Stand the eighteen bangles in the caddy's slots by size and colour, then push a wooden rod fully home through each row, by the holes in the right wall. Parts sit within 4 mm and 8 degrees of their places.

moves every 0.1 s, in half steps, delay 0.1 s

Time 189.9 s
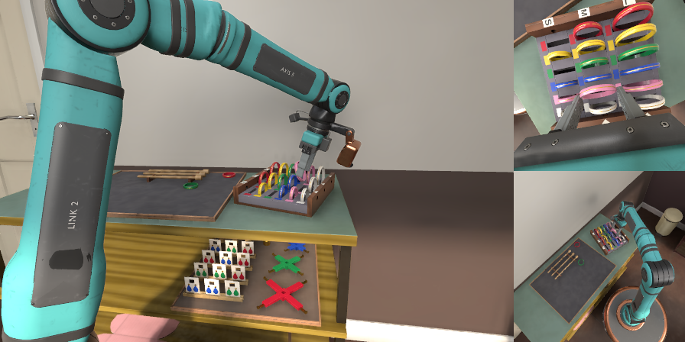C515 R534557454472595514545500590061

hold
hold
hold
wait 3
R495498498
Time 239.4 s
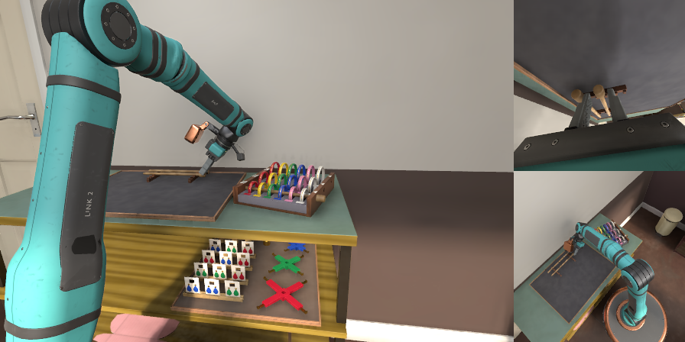C515 R448568504439579509485500401029

R499512498
hold
hold
R499498498503500501471
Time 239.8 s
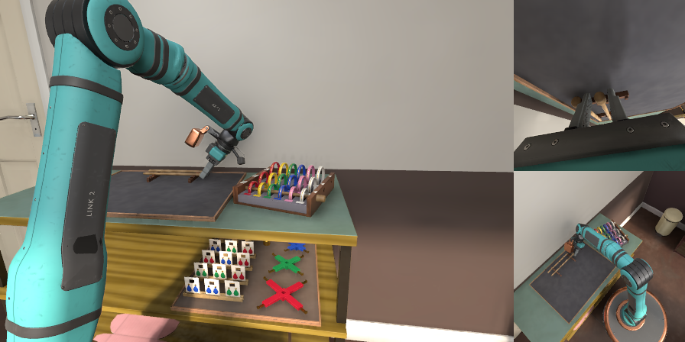C515 R448570504439579509485500401029

hold
hold
R497498499500500500500
hold
hold
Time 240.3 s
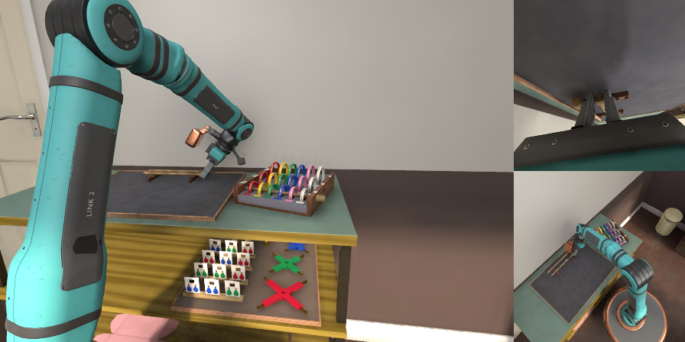C515 R448570504439579510485501401016

hold
R500478496
R504458494
R516428488
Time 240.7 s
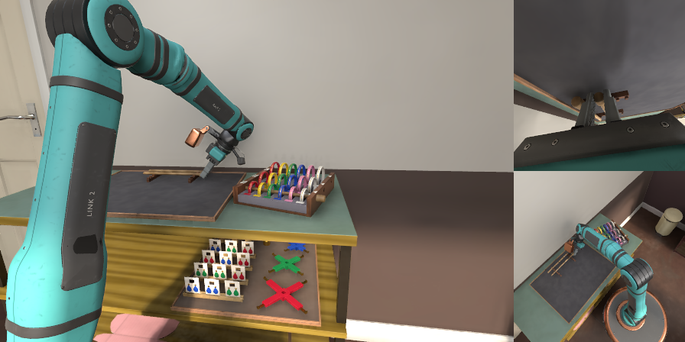C515 R448570504439579510485500401016

R533412480500502500500
R560408468
R587416454500504500500
R609434441
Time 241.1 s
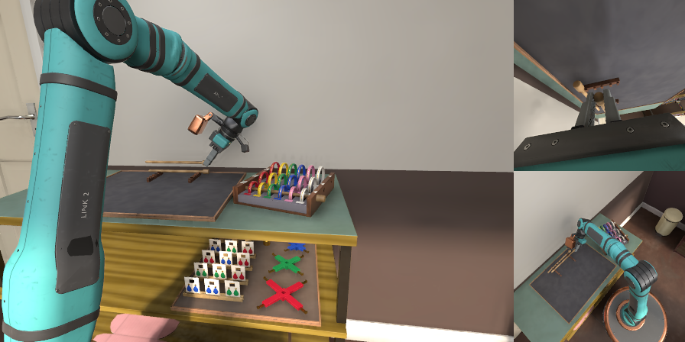C515 R454557501439579510484500401016

R622456435
R627472433500502500500
R629484432500504500500
R631490431
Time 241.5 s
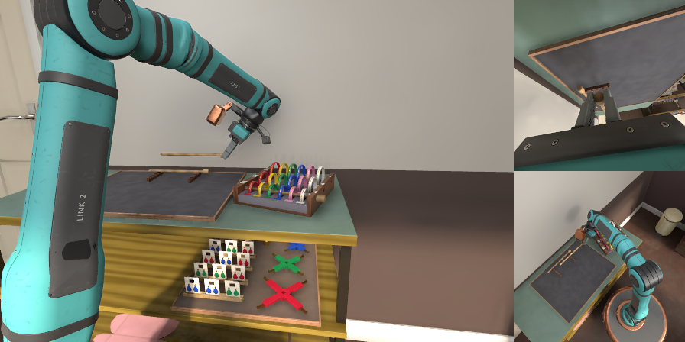C515 R473550491439578511482501402016

R633494430499504498500
R633494430499504498500
R632496428
R632496428499504498500
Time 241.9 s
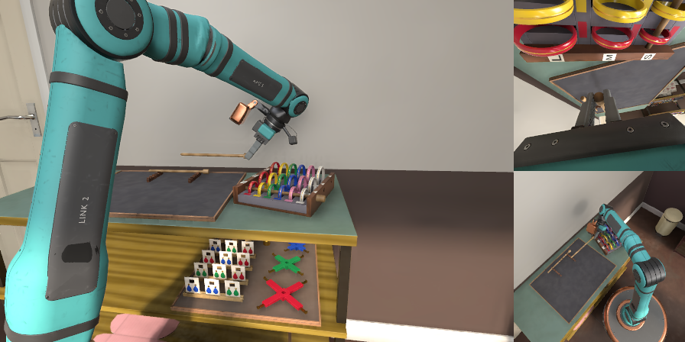C515 R494549480439578513480501402016

R632494428500504500500
R632494428500506500500
R632494428498506501500
R632496428497506499500
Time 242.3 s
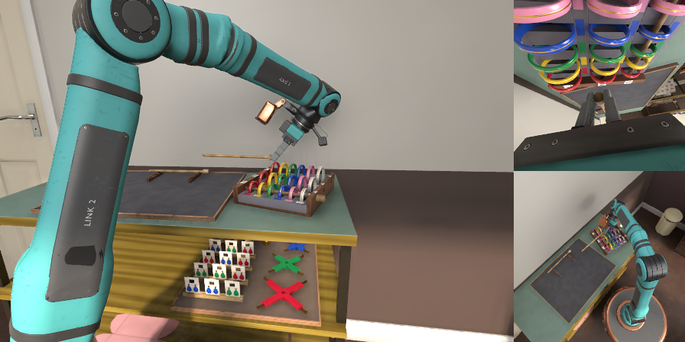C515 R515548469439578515477501403016

R631494426499506498500
R631494426499508498500
R631494426500508500500
R631494426500508500500
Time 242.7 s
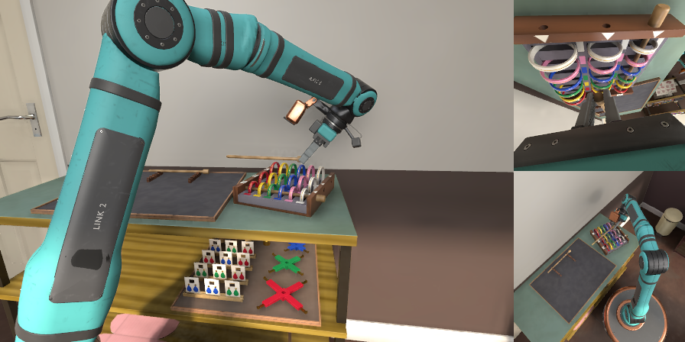C515 R536547457440578517474500404016

R631496426500508500500
R629494425499508498500
R629494425499510498500
R629494425499510498500
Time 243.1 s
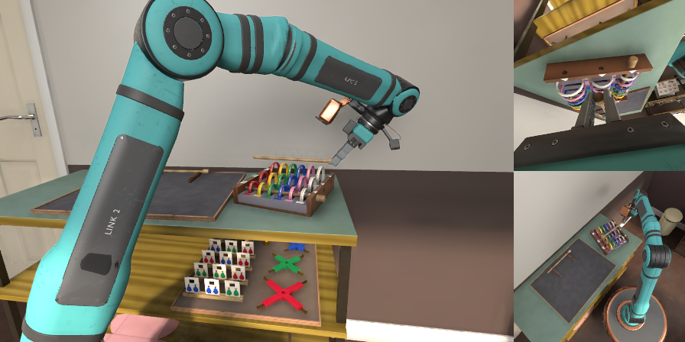C515 R556547446441578519469500405016

R629494425500510500500
R628494424500510500500
R628496424500510500500
R628502424500510500500
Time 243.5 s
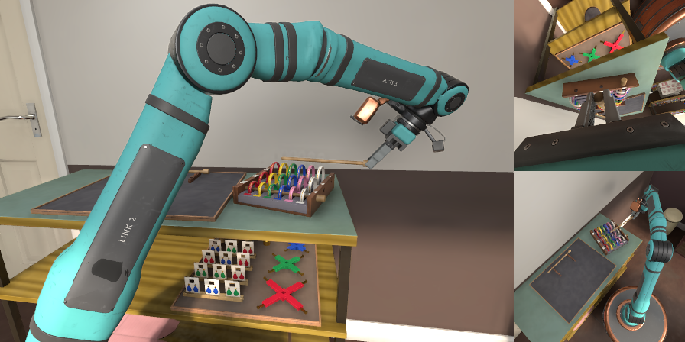C515 R577546434442578523464500407016

R624514425500510500500
R615540429500510500500
R601564436500510500500
R570586452499510498500
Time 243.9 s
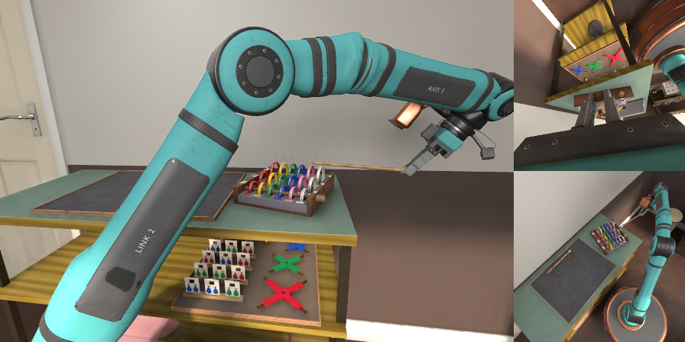C515 R596549422443578526459500409016

R540594468499510498500
R511584482
R498566492
R496540495500502500500
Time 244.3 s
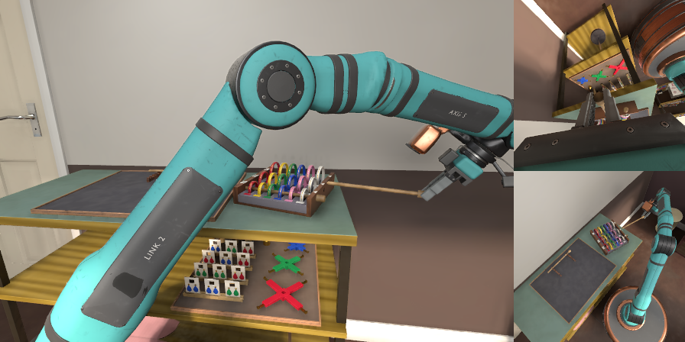C515 R603564417445578528454500411016

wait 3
R497496499
hold
R496496500
R493496503
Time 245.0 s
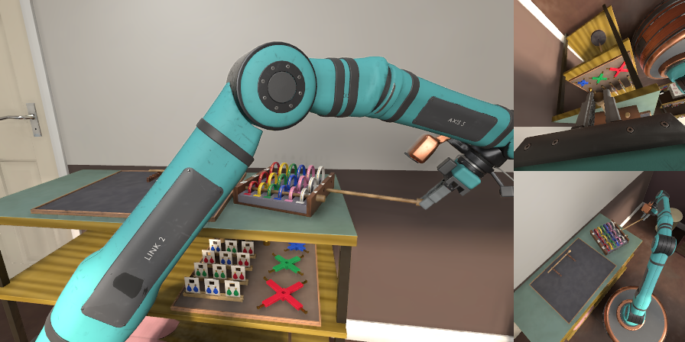C515 R603568417445578529454500411016

R489496505
R487496506
R486496504
R486496504
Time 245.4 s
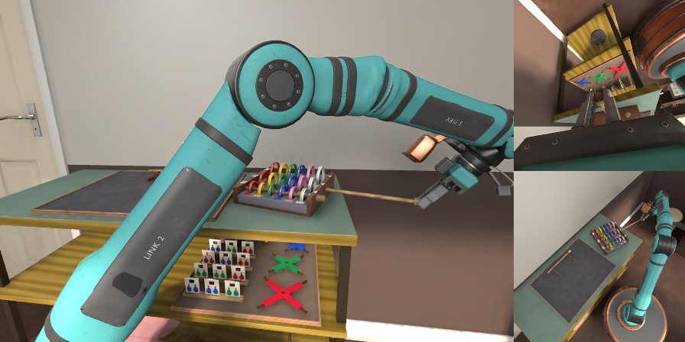C515 R602568418445578528454500411016

R486496504
R485498505
R485498505
R485498505
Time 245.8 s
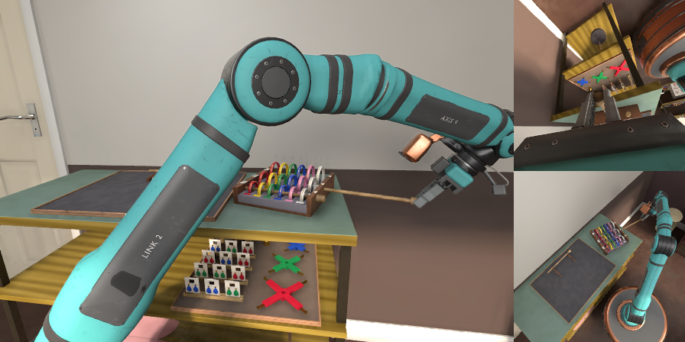C515 R600567419445579528454500411016

R485498505500500500500
hold
hold
hold
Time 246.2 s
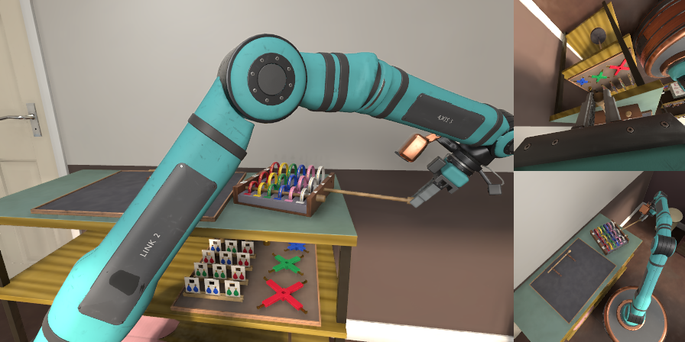C515 R598567420445579529454500411016

hold
R481498507
R467498515
R455498521
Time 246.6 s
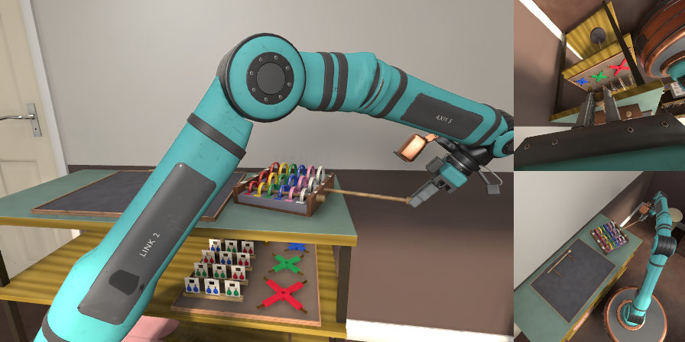C515 R597568420445579528454500411016

R451496523
R451498523
R451498523502500499500
R451498523
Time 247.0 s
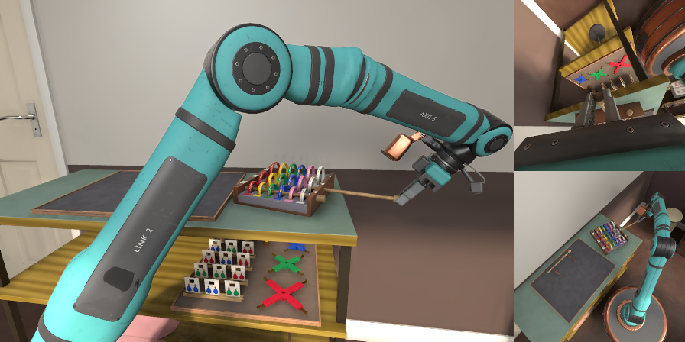C515 R591568424445579528454500411016

R449498523
R449498523
R450496525
R449496523
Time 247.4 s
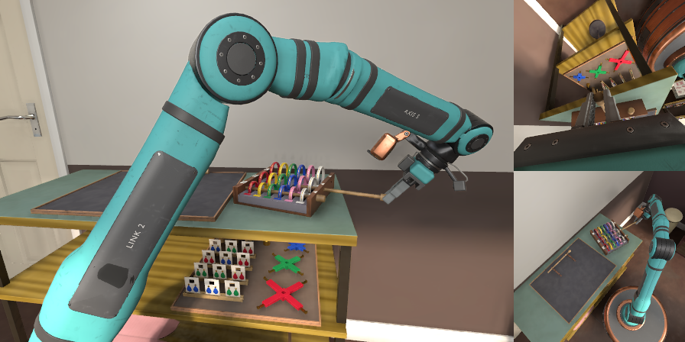C515 R583568427446579529454500411016

R451498523
R451498523
R449498523
R449498523
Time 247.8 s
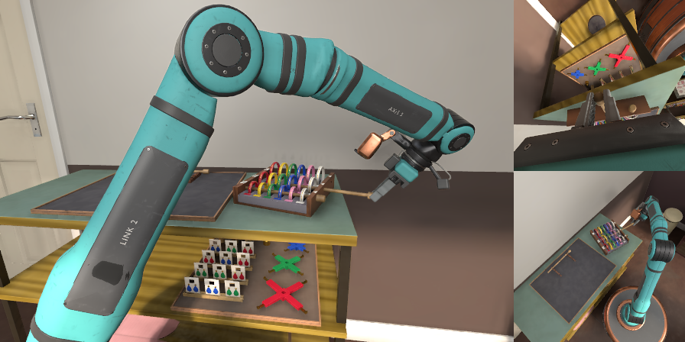C515 R577567431446579529454501411016

R449498523500500500500
R451496523
R449498523
R450498525
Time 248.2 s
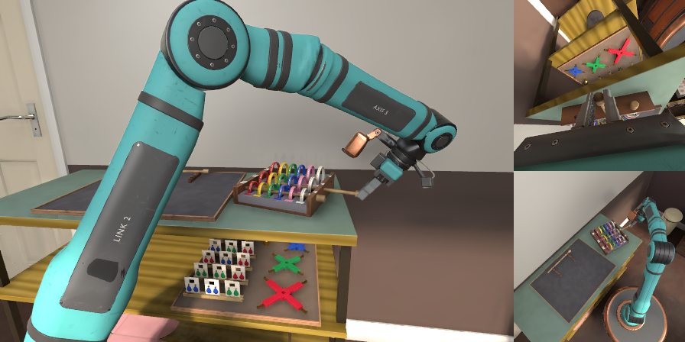C515 R569567435446579529453500411016

R449498523
R451498523500500500500
R453498522
R455498521
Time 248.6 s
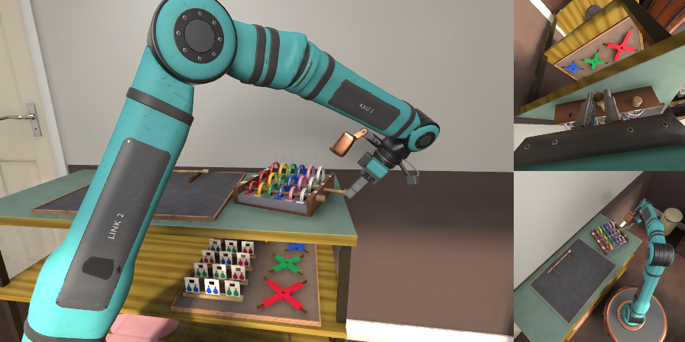C515 R562568438446580528454500411016

R458498519
R464498517
R467498515
R473498513500500500500
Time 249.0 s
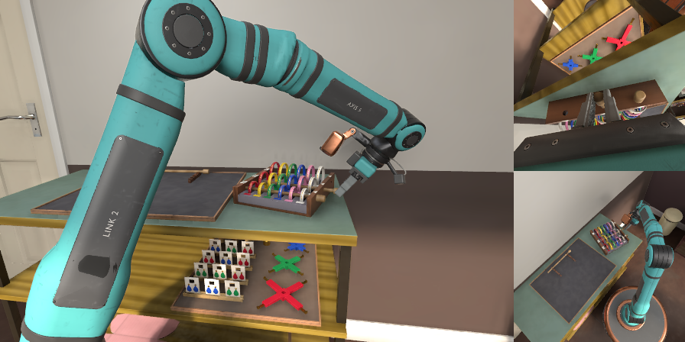C515 R556567441446580528454500411016

R476498511
R482498508
hold
hold
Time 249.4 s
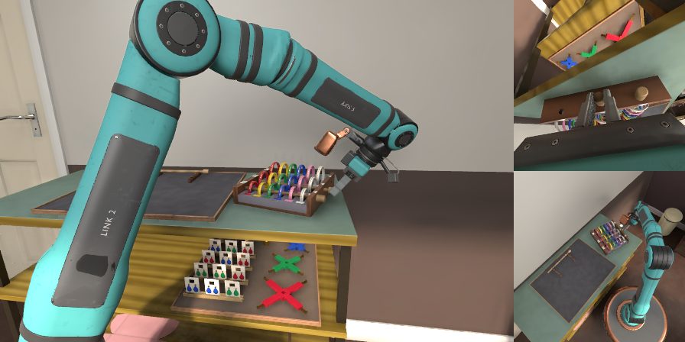C515 R553567443446580528454500411016

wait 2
R494498501
R490496502
R486496504
R485496507
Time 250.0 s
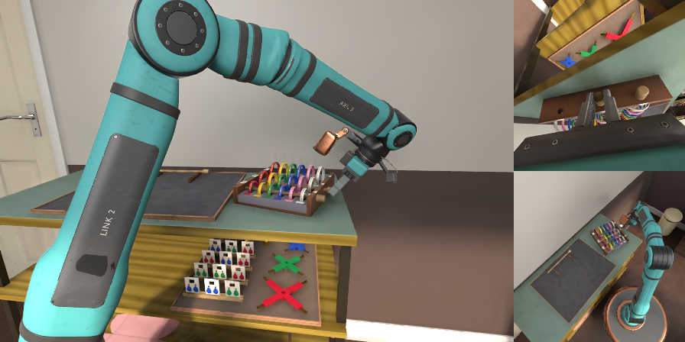C515 R553567443446580528454500411016

R484498508
R484498508
R484498508
hold
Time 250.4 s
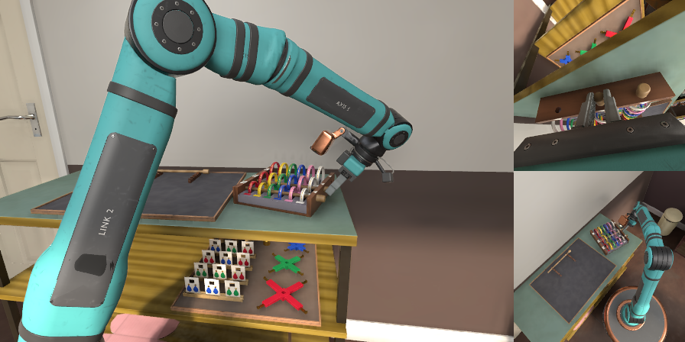C515 R551567444446580528454500411016

hold
R501496497
hold
hold
hold
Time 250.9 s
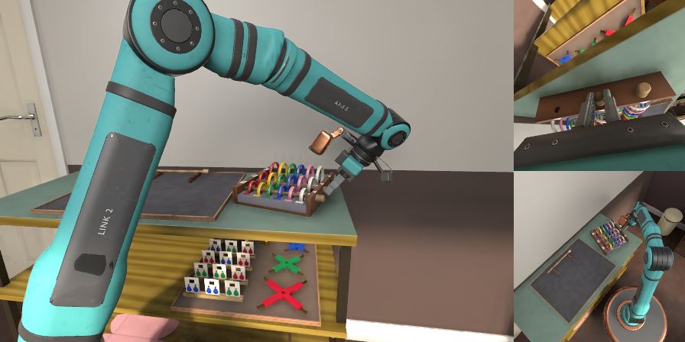C515 R550567445446580528454500411016

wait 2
R501498497500500500513
R503494497
R508482494
R516464491
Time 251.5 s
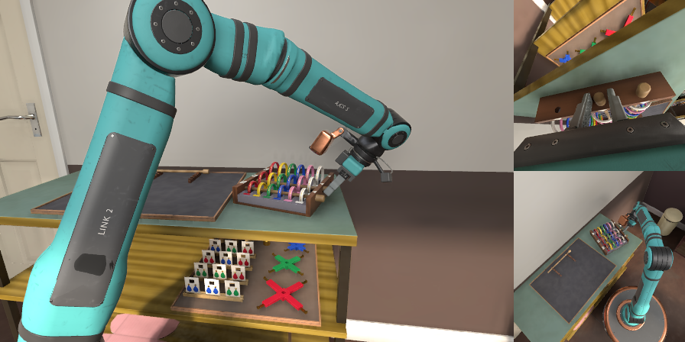C515 R550567445446580528454500411029

R526436486
R536414481
R539390480502498499500
R531376486
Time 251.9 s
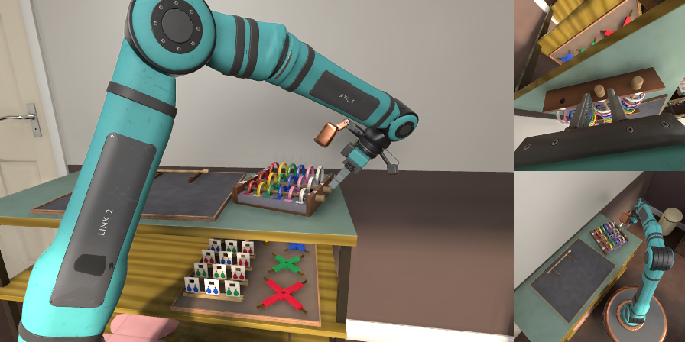C515 R554560443446580528454500411029

R500378504
R461396529500498500500
R421436554500496500500
R397472567
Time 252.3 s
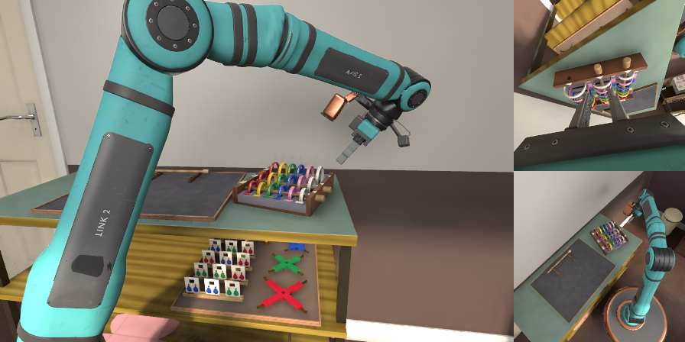C515 R556542443446580528454500411029

R384504573501496502500
R379518573501496502500
R378524574501494502500
R378526574
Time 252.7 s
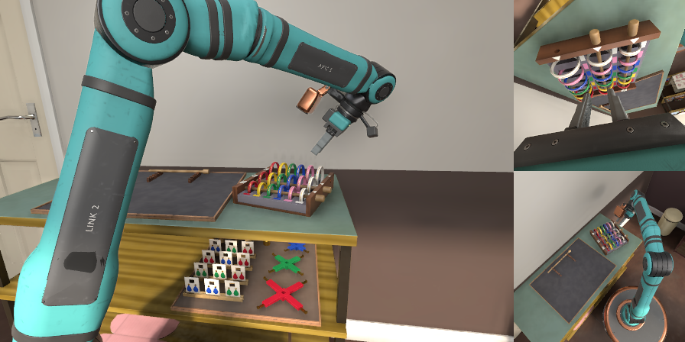C515 R540540454445580526456500410029

R378526574500492500500
R380524575502492499500
R379526576503492501500
R380526575503492501500
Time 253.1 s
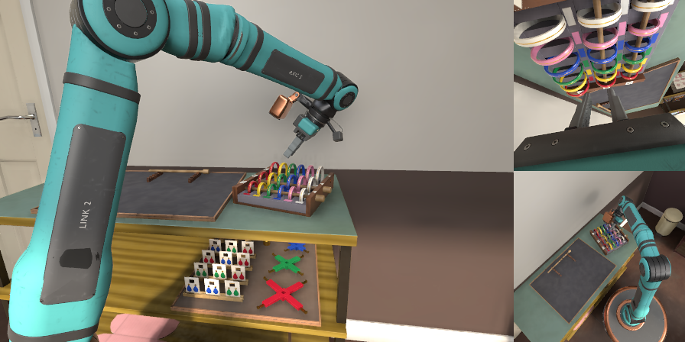C515 R521544467444580524460500408029

R378526574501492502500
R379526573501490502500
R379524576501488502500
R379524576501488502500
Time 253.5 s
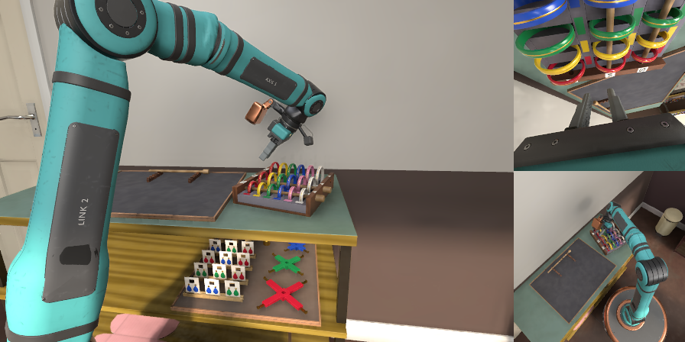C515 R502549479443579522464500407029

R379526576500488500500
R380526575502488499500
R380526575502486499500
R380526575503486501500
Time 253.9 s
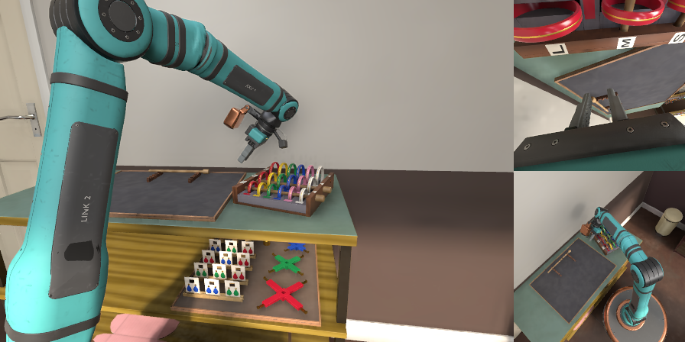C515 R483553492442579518471500404029

R380526575501486502500
R382526574501486502500
R390526568501486502500
R404526560501488502500
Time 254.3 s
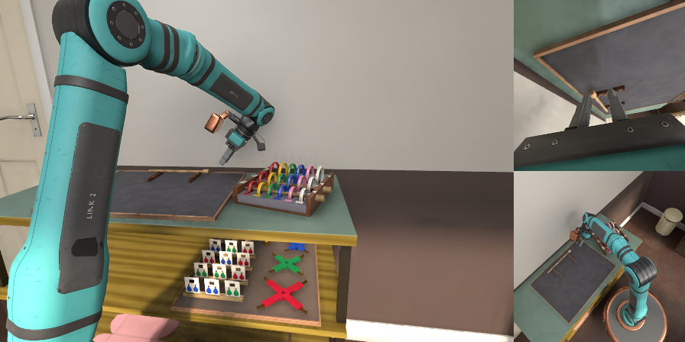C515 R465558504440579513478500402029

R424524546
R445520534500494500500
R467514520
hold
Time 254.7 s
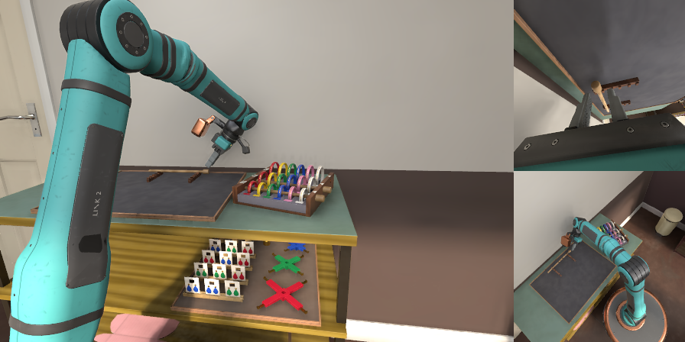C515 R451563513439579510484500401029

hold
hold
hold
R498512496
R498528496503500501500
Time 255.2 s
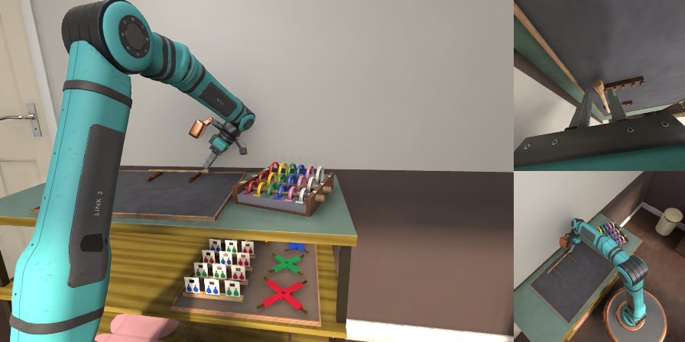C515 R450564514439579509485500401029

R498536496
R498534496
R499522498
hold
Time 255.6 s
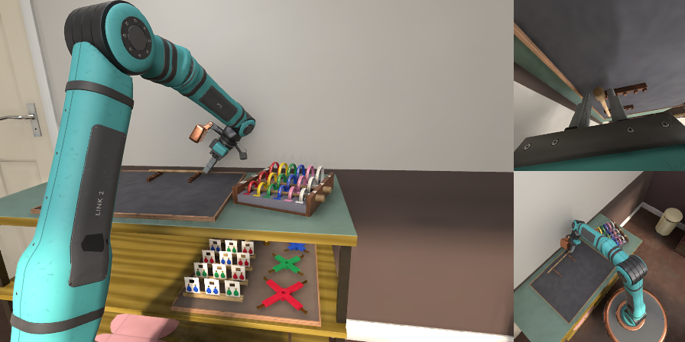C515 R449569514439579510485501401029

R499504498
hold
R497498499500500500471
hold
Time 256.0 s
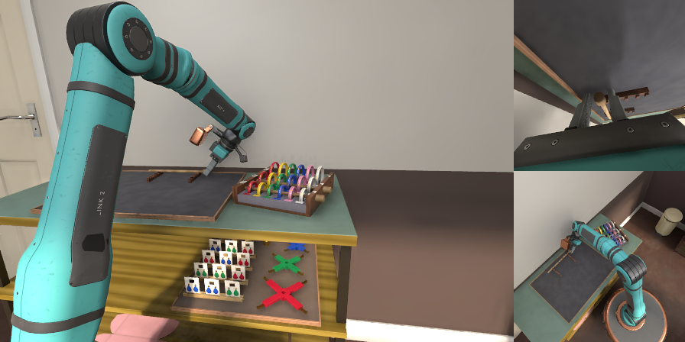C515 R449570514439579510485501401029

hold
hold
hold
hold
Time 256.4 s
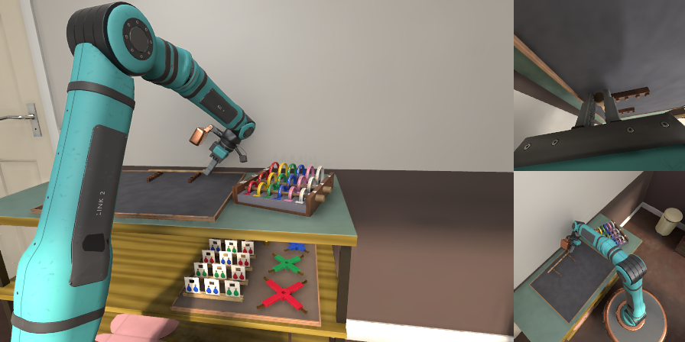C515 R449570514439579510485501401015

R501478497
R505458496
R517428490
R536410481
R565406470502502499500
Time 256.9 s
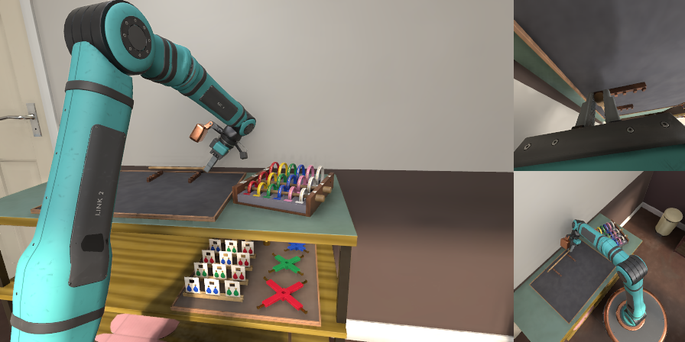C515 R450566514439579510485500401015

R593414457
R614436447502504499500
R628456443502504499500
R633474441502504499500
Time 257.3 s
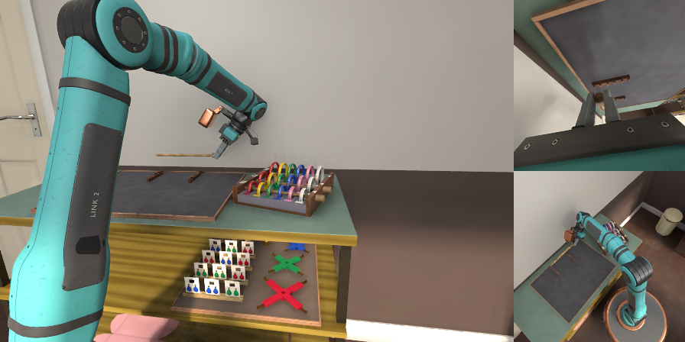C515 R463552508439579511484501401015

R635484440502504499500
R637490439502504499500
R639494438
R639494438502504499500
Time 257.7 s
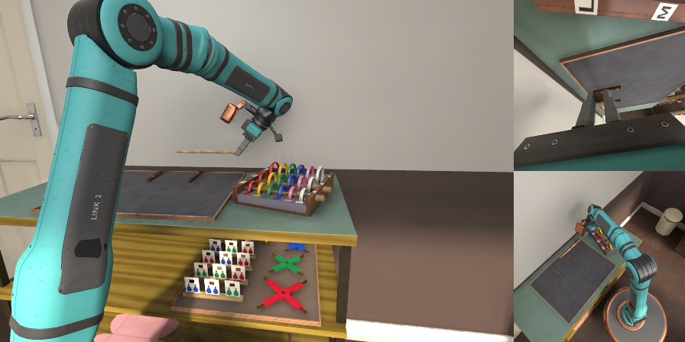C515 R484549499439578514481503402015

R639494438502504499500
R638494436502504499500
R638492436502504499500
R638494436501506497500
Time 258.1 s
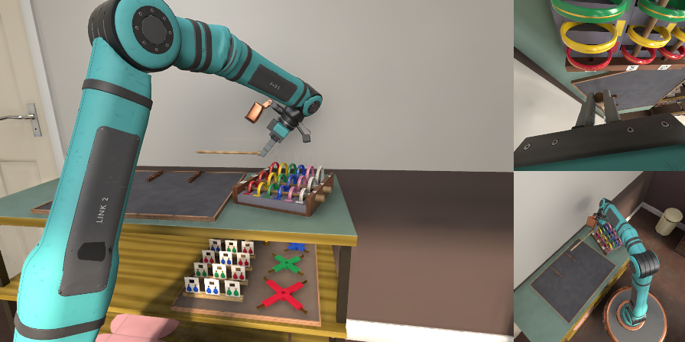C515 R506548489440578516479504402015

R638494436501506497500
R635494435501506497500
R635494435502506499500
R635494435502508499500
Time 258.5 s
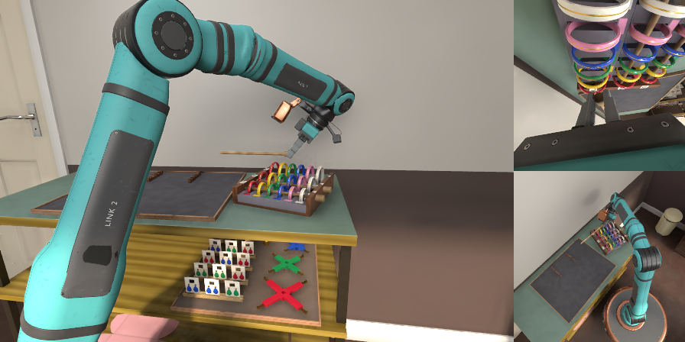C515 R528548479441578519476505403015

R637494435502508499500
R637494435502508499500
R636494433504508498500
R635494434502508499500
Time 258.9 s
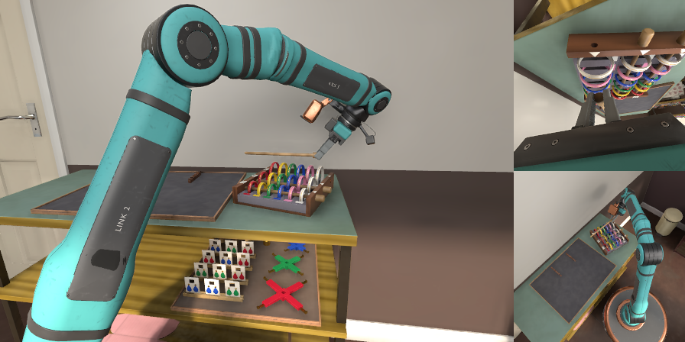C515 R550547469442578522472506404015

R635492434504510498500
R635492434502510499500
R635494434502510499500
R634494432502510499500
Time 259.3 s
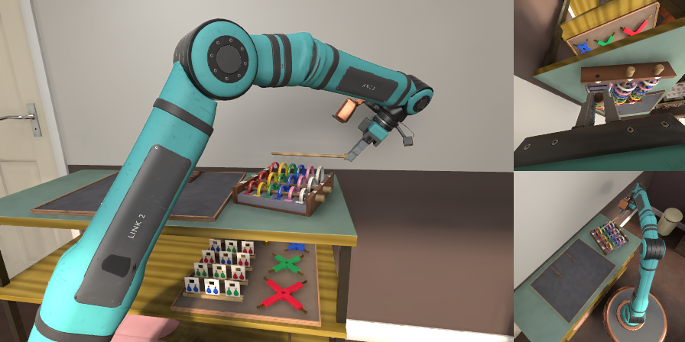C515 R571546458443578526467508406015

R634496432502510499500
R634502432502510499500
R632512433502510499500
R623538437502510499500
